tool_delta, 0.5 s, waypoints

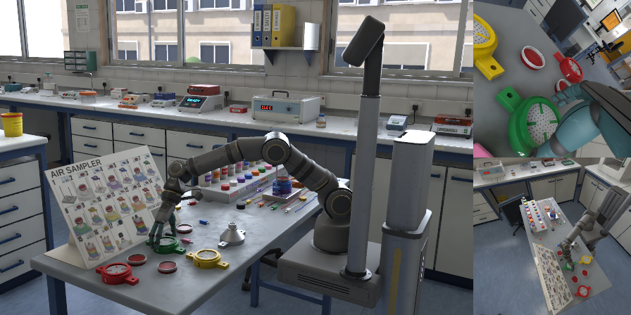R -212 576 1284, 0 100 0, -46 0 -89, 81, tips 12 -11 103, 18 89 104, 3 90 105. Base. Camera 606, 0 24 97, 100 -1 0

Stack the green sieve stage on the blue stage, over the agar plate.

R501499508501500501499t500500500i500500500m500500500 B500500500
